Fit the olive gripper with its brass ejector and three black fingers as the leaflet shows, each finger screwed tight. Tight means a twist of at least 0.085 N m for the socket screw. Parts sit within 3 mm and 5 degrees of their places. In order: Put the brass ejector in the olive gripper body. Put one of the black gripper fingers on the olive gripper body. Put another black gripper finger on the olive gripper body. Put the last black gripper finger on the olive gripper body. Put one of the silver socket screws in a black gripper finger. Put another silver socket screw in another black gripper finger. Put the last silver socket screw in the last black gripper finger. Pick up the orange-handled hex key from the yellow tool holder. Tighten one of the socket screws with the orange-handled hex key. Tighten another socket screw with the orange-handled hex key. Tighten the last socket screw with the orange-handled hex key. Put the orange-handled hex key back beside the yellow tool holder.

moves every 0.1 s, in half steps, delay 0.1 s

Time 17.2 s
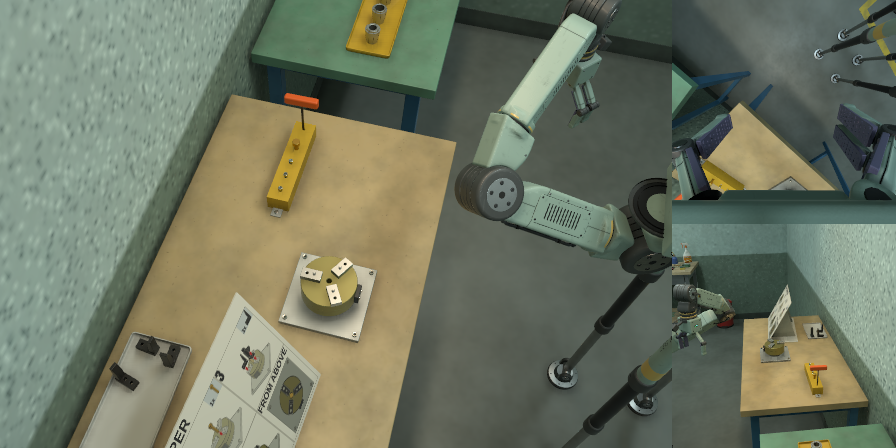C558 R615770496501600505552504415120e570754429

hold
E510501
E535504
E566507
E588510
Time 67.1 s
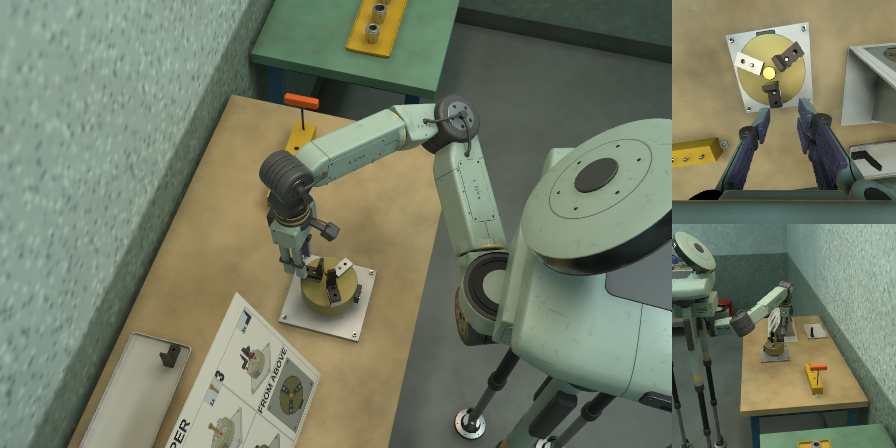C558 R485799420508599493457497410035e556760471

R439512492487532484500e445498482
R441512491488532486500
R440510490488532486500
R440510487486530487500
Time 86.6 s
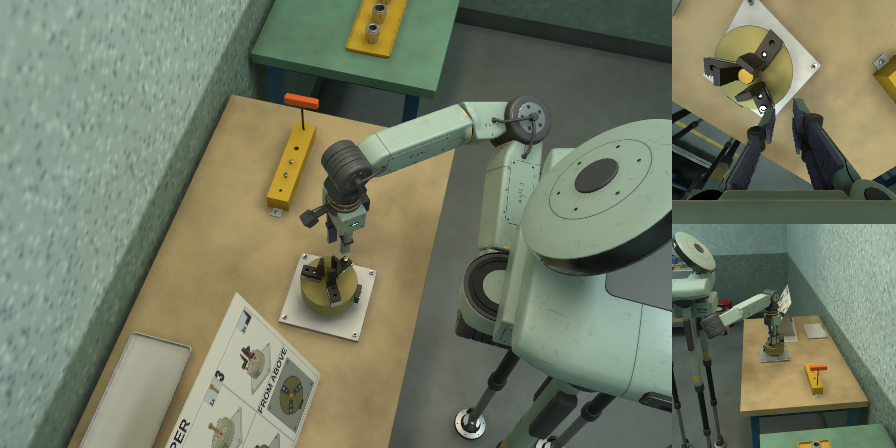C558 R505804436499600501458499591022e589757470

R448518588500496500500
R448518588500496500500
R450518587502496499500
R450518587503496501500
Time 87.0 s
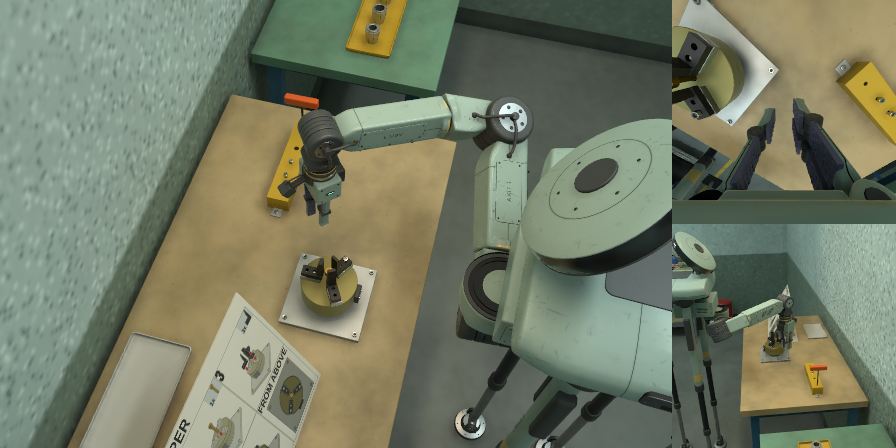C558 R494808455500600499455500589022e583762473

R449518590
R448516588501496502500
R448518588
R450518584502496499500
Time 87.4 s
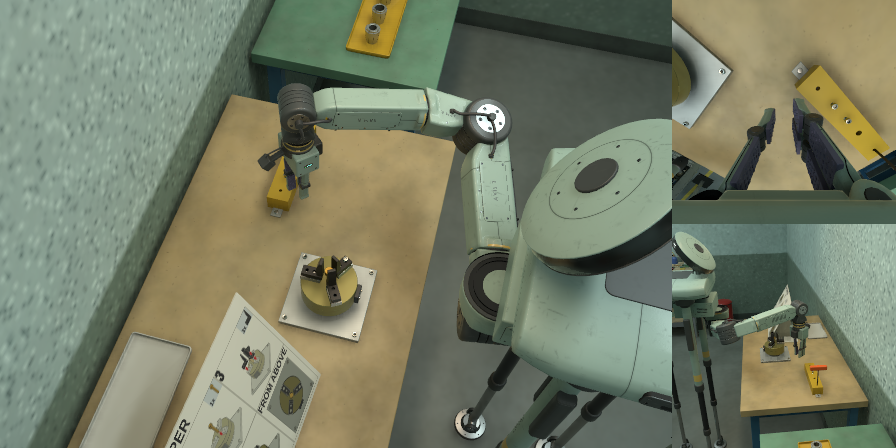C558 R482812476500600499452501588022e571767475

R457518576
R464520563503498501500
R477522538
R489520517
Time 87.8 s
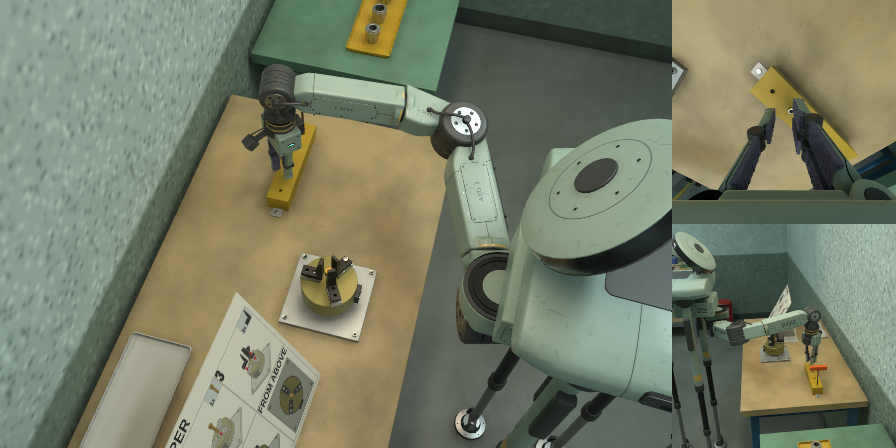C558 R475816489501600499451501587022e562770475

R497514504
hold
R500500500
hold
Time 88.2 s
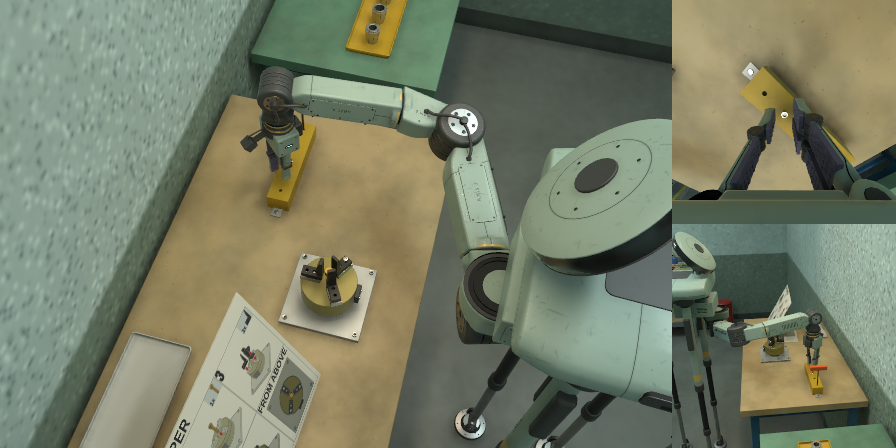C558 R474818490500600500451500587022e563770475

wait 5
R500512500500498500496
R500524500
R500526500
R500520500
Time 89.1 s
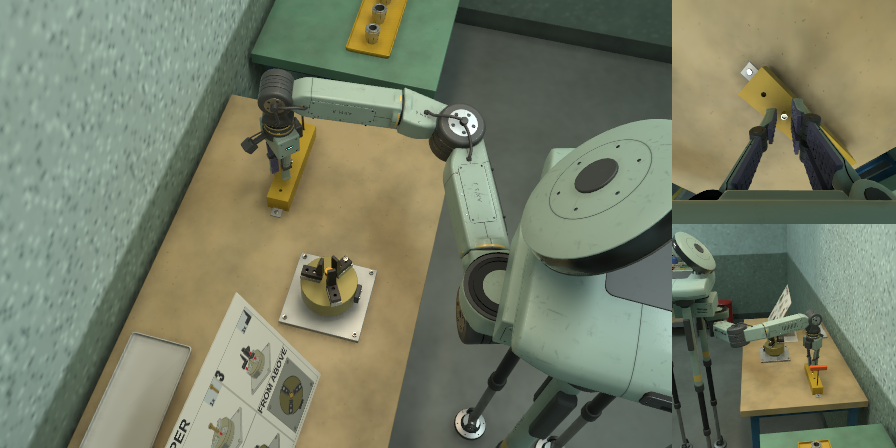C558 R474820490500600500450500587018e563772475

R500512500
R500506500
hold
R500500500500500500482
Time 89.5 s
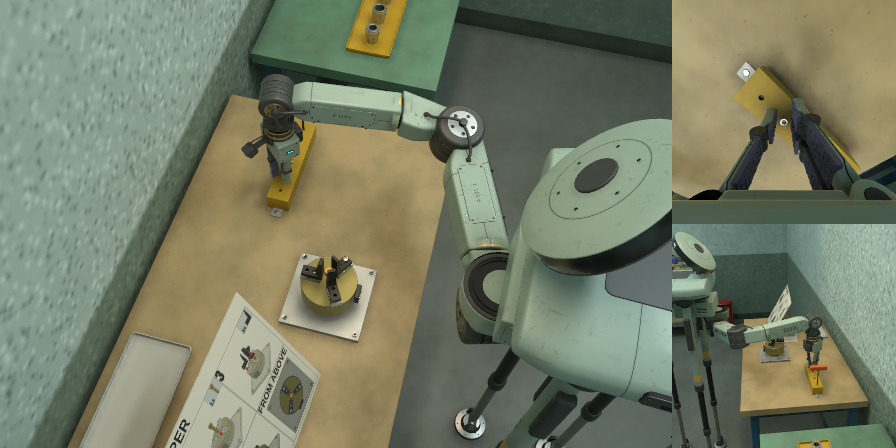C558 R474823490500600500450500587018e563773476

hold
hold
hold
hold
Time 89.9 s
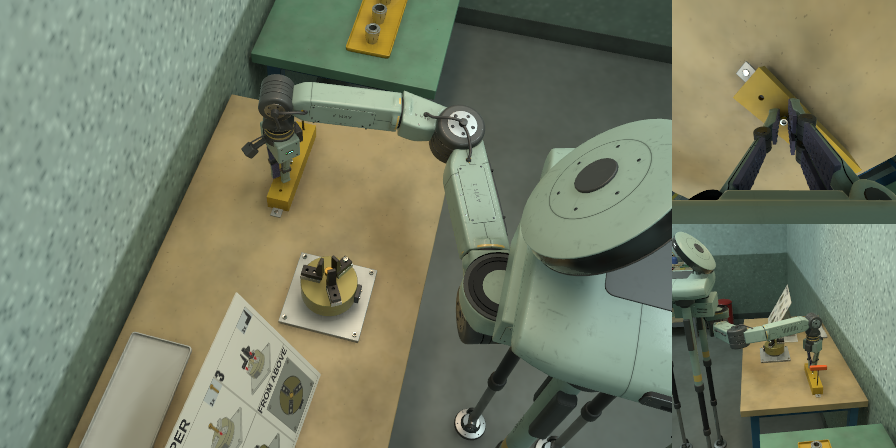C558 R474823490500600500450500587009e563773476

hold
hold
hold
R500486500
R500470496500502500500
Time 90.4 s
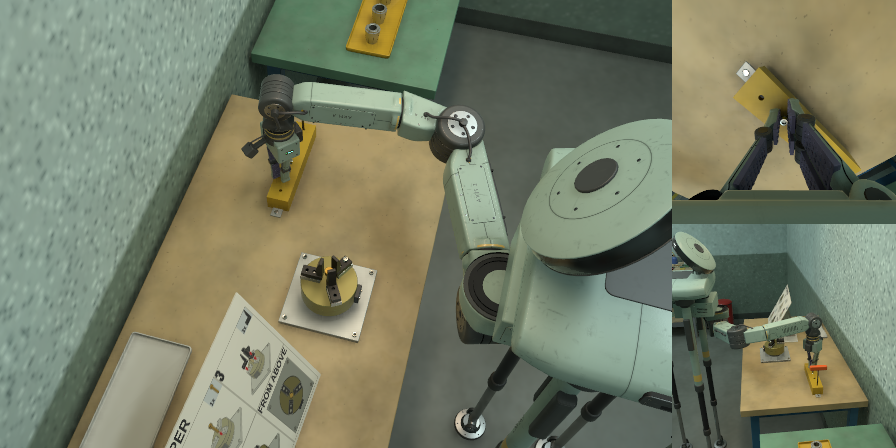C558 R474823490500600500450500587008e563773476

R504458475500508500500
R512456450500514500500
R516464425500520500500
R519472410500524500500
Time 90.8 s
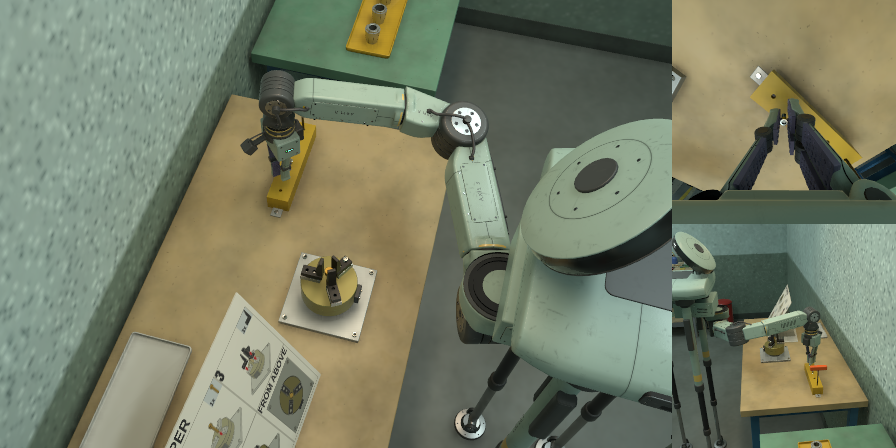C558 R476815483500600501457499590008e566767475

R520478403497526499500
R520478403497528499500
R520476400497528499500
R519476401497526499500
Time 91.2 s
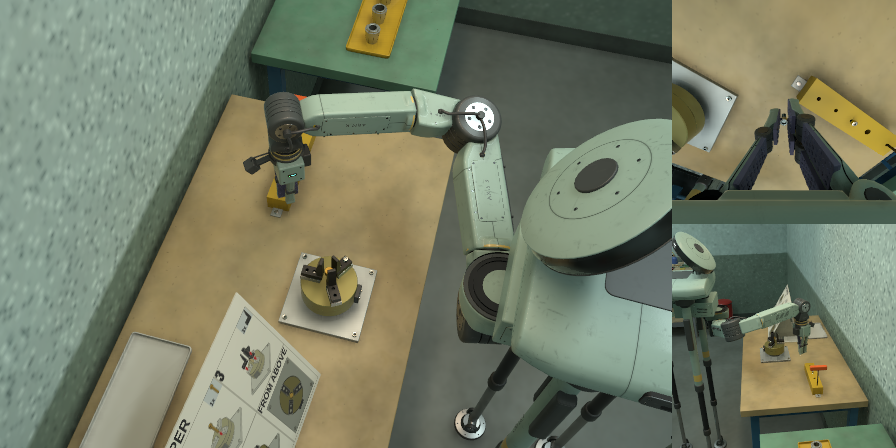C558 R480810462500600501476499597008e569761473

R519478401497528499500
R518478399497528499500
R519478401499528498500e484490495
R520478403499526498500e477496496
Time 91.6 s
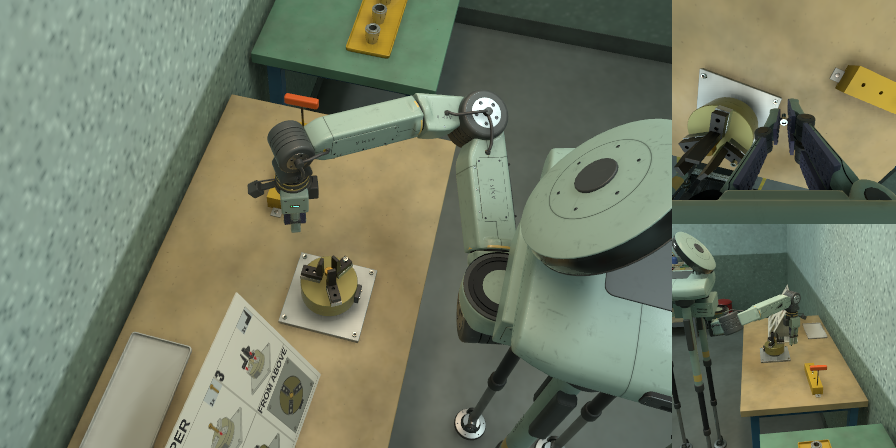C558 R483805443500600501493499600008e569755471

R517484415497522499500e477496496
R513492429498520501500e473508501
R508506457498512501500e477516504
R503516480499506498500e489514506
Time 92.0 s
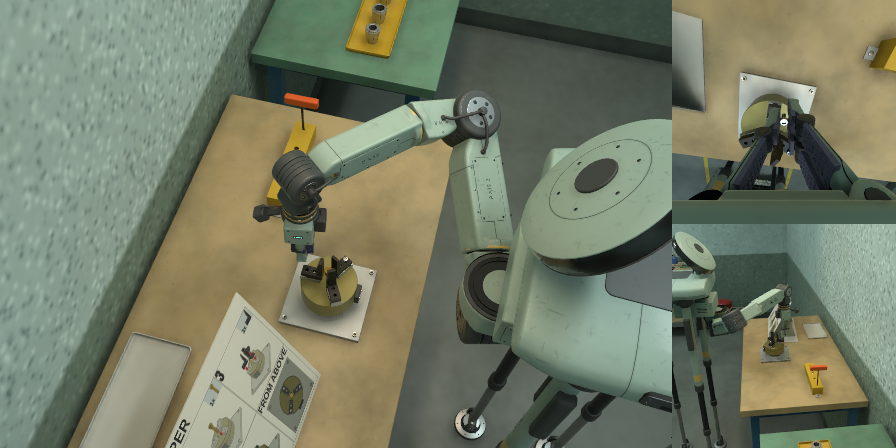C558 R487802424499600501511499599008e563756470

R500512496
hold
hold
hold
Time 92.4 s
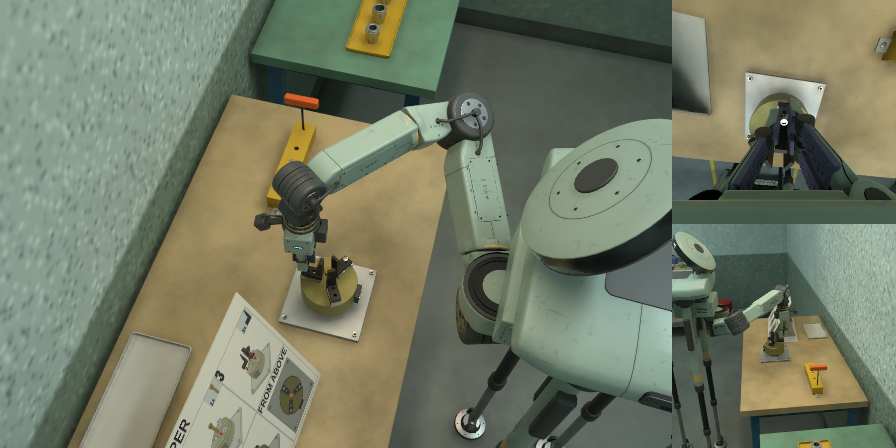C558 R487804423500600500513500599008e562757471

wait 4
R502506499
R502512499499500503500
R500514500
R501512502
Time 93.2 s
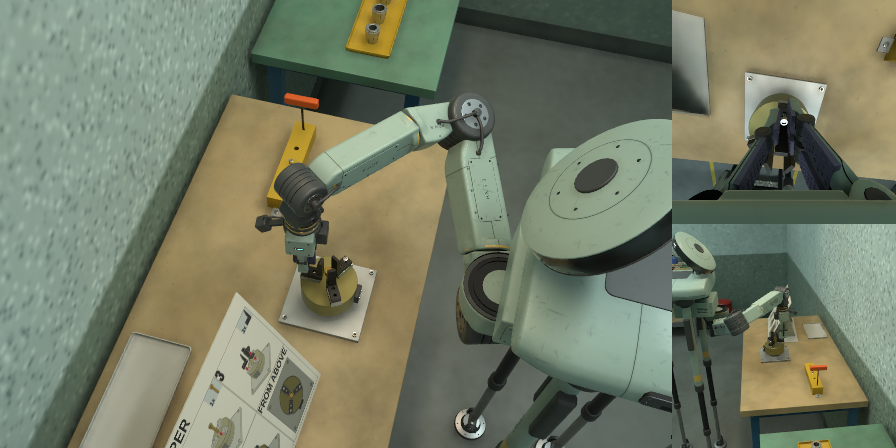C558 R488806422499600500513500599008e563758471

hold
R500502500
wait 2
R500504500
R500508500
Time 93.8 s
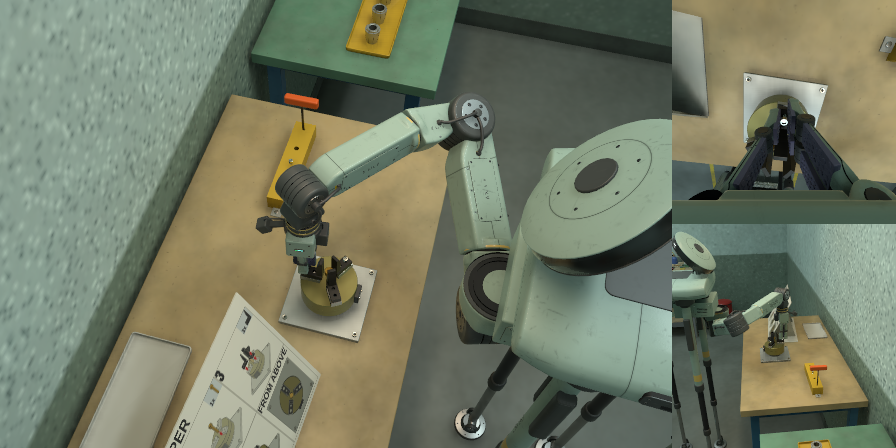C558 R488807423499600500513500599008e563758471

R500510500
R499510498
hold
R500502500
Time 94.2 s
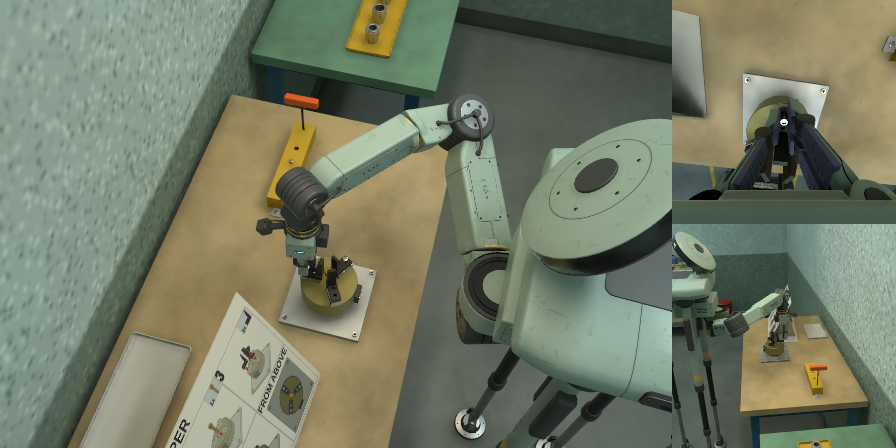C558 R488809423499600500513500599008e563759472

hold
hold
R500502500500500500510
R500502500500500500508
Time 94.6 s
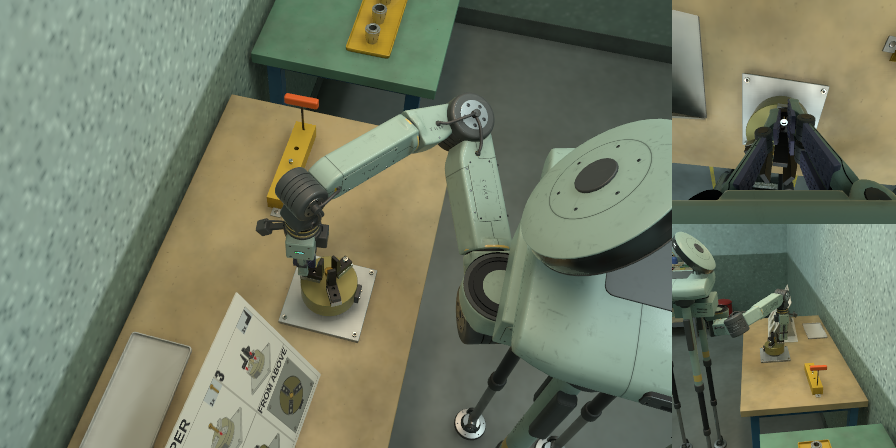C558 R488809423499600500513500599009e563759472

hold
hold
hold
hold
R500484500
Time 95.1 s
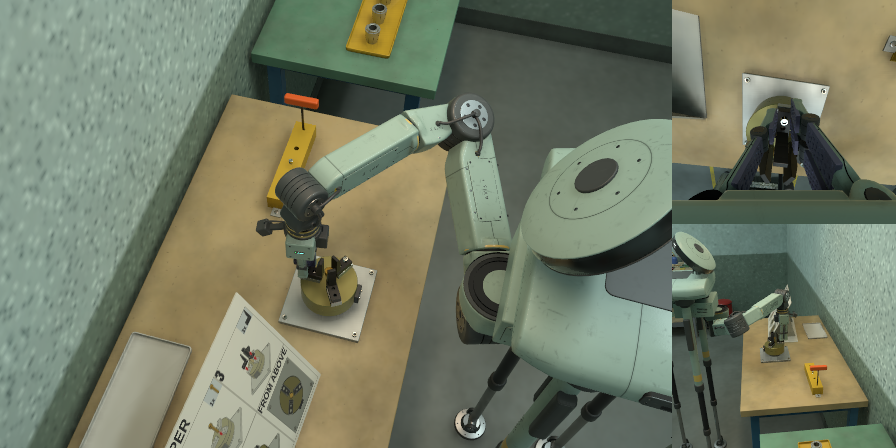C558 R488809422499600500513500599016e563759472

R499470507500502500505
R496474534500514500500
R492486564500526500500
R491502583500534500500
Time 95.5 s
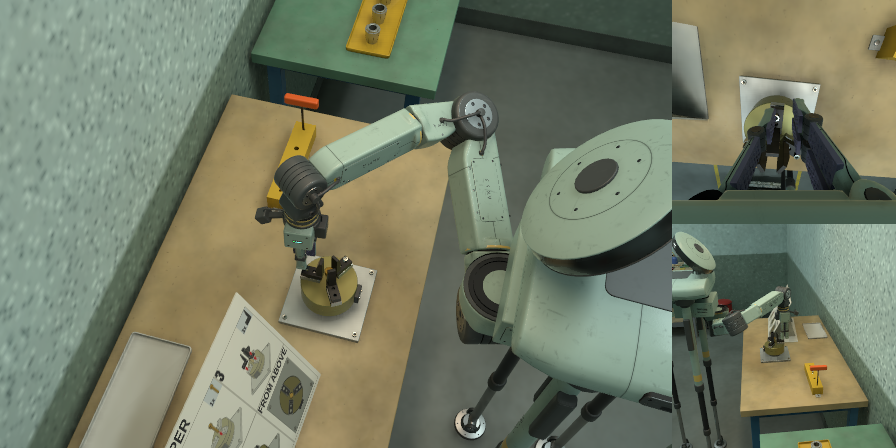C558 R487804430499600500523500597021e566757471

R490510590500536500500
R489514593500538500500
R488514591502538499500
R489516593502538499500
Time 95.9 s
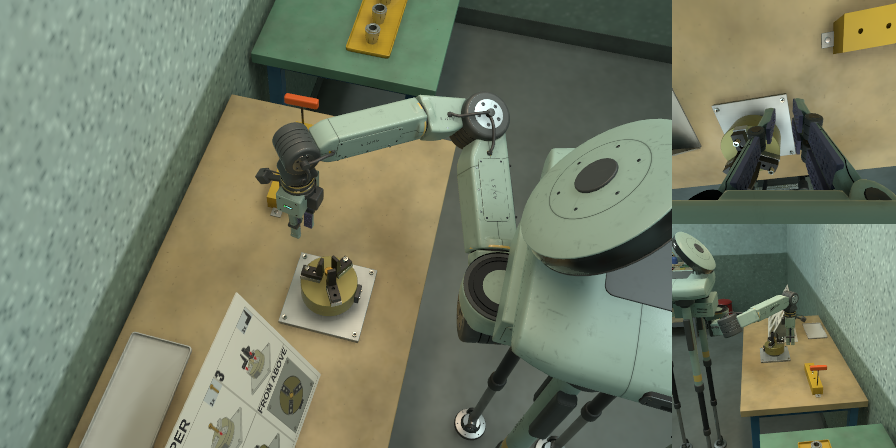C558 R485806447500600500546501589021e570759472

R490514590500536500500
R489514593501538502500
R488514591503536501500
R489514593502538499500
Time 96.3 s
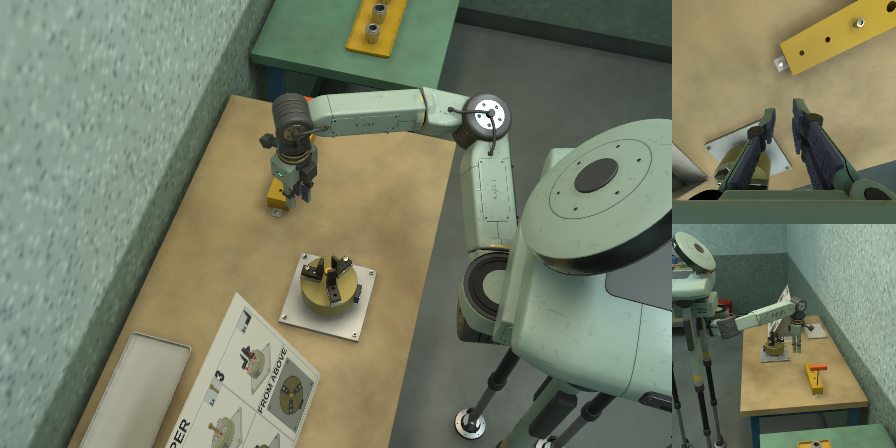C558 R482810469500600500571500571021e572760473

R488514591500538500500
R488516591501536502500
R490516590503536501500
R490516581502534499500
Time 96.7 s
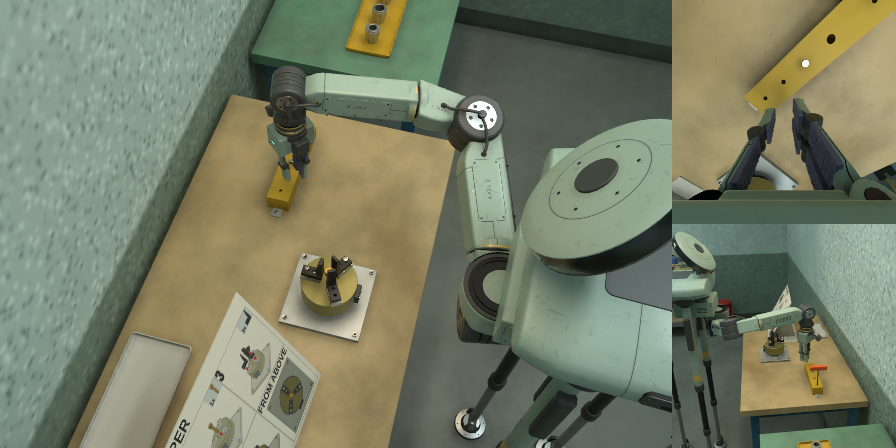C558 R480813489500600499587500548021e569763473

R492516568502528499500
R495520544503518501500
R495520516
R497514504
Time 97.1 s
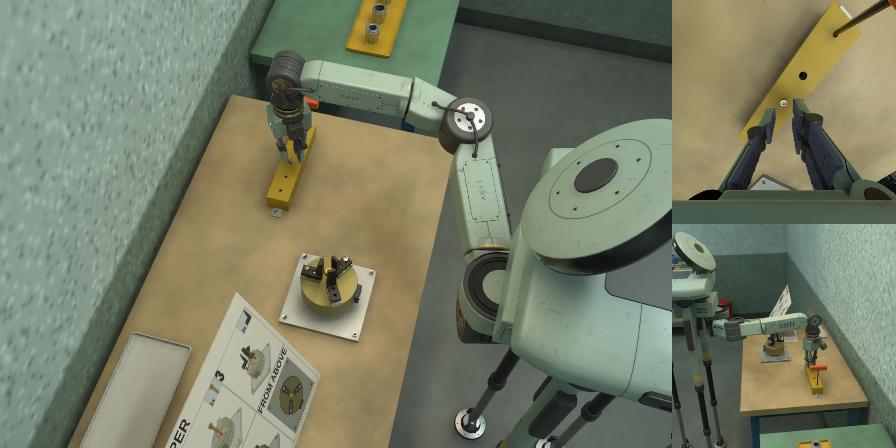C558 R479817499500600499593500535021e566764474

hold
R500500500500500500500
hold
R499500498
hold
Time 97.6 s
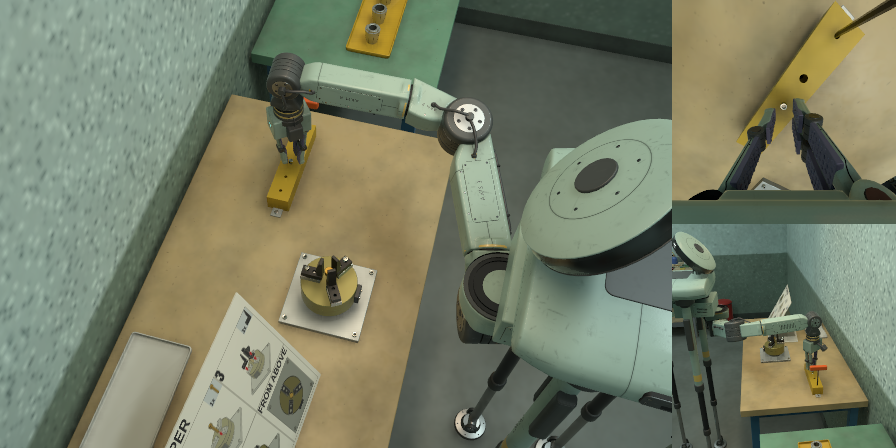C558 R479818499500600500593500536021e565765474

hold
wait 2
R500512500500500500496
R500522500
R500526500
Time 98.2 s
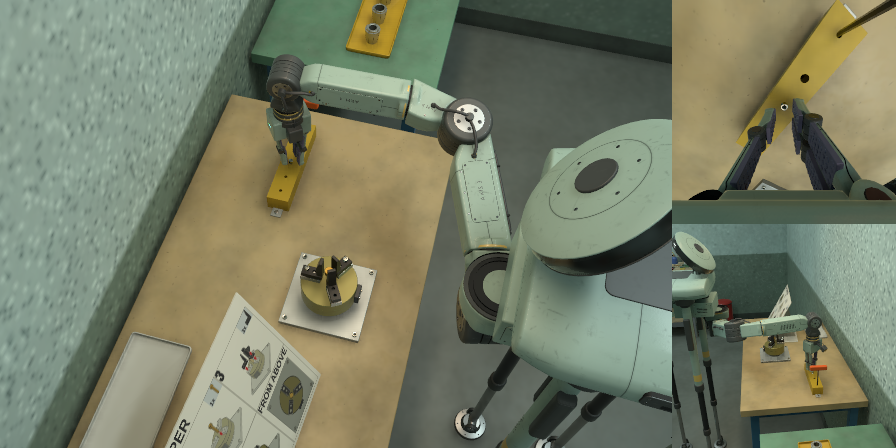C558 R479820499500600500593500536019e566766474

R500520500
R502512499
R500506500
R500502500
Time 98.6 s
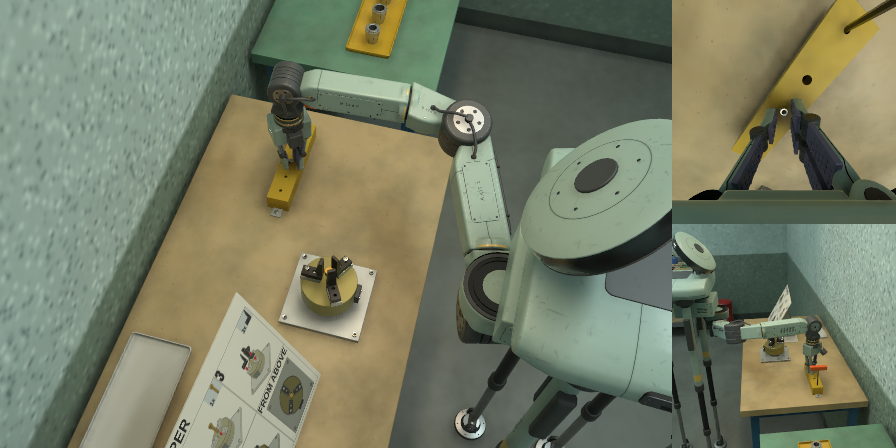C558 R479823499500600500593500536017e566767475

hold
R500500500500500500482
hold
hold
hold
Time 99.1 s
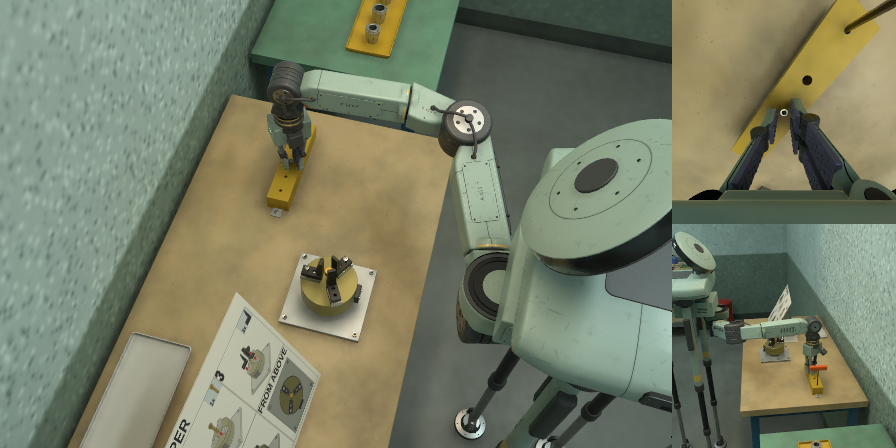C558 R479823499500600500593500536014e566768475

hold
hold
hold
hold
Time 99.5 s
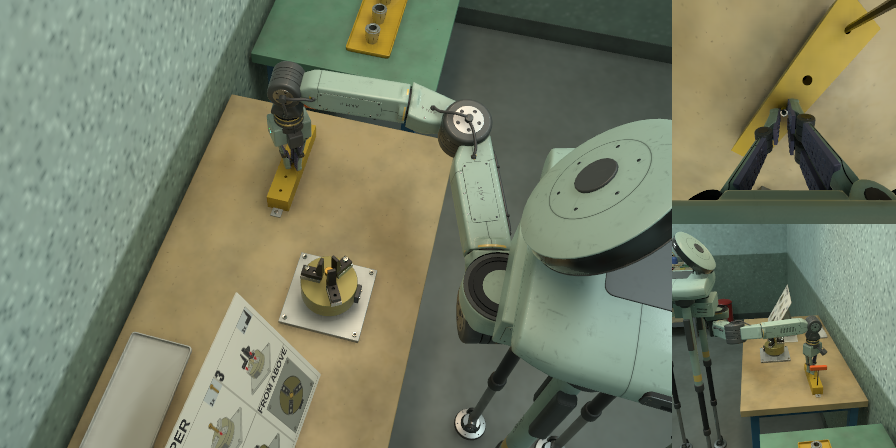C558 R479823499500600500593500536008e566768475

R500484500
R503466496500502500500
R508452473500504500500
R514448447500508500500
R519454423500510500500
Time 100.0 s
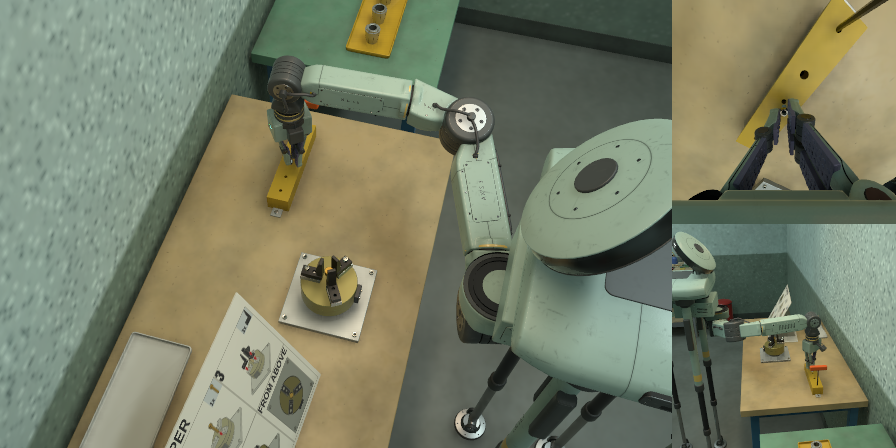C558 R480817496500600500594500534008e567764474

R524458407500512500500
R527462403497514499500e533472489
R527464403497514499500e526478490
R526464401497514499500e520496498
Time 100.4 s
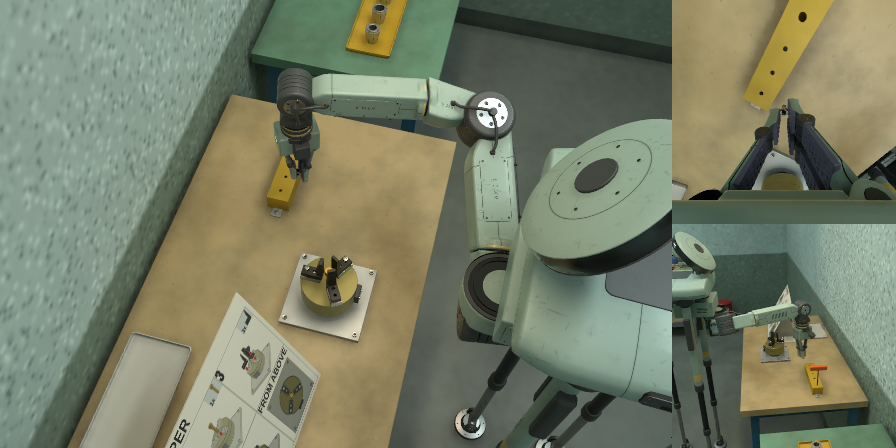C558 R484808478499600501597500526008e574757471

R526462401497514499500e514494497
R527464403497514499500e510486492
R528462401499514498500e501496497
R526462401499514498500e495494498
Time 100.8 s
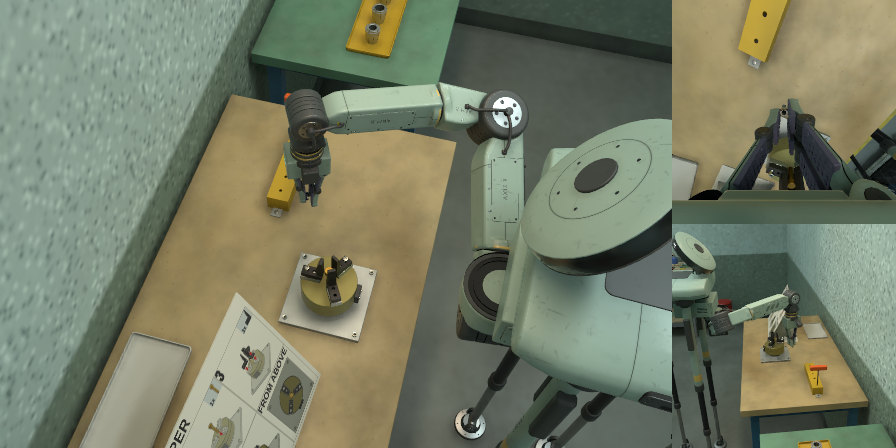C558 R490800457499600501599501516008e579754470

R525464400497514499500e487494498
R527466399496514497500e483494498
R525470404497514499500e481486494
R523478410497514499500e472496499
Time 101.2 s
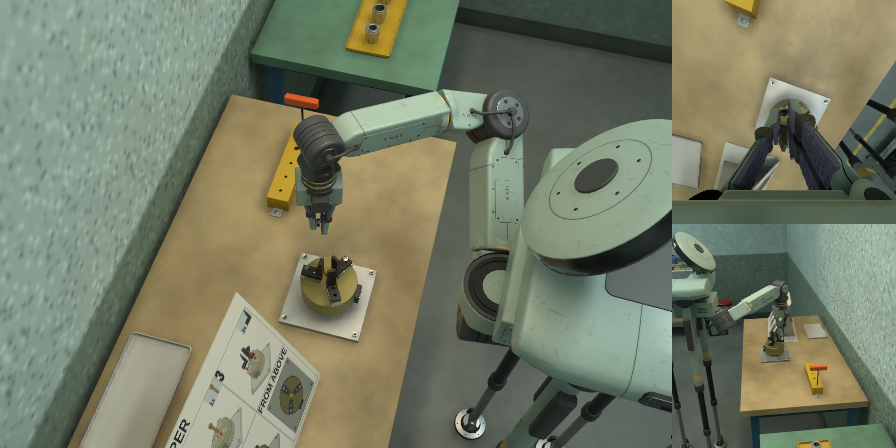C558 R496791433500600501600500504008e576751469

R522486415497512499500e470496498
R519498426497510499500e477490495
R516508434497508499500
R514524442497508499500
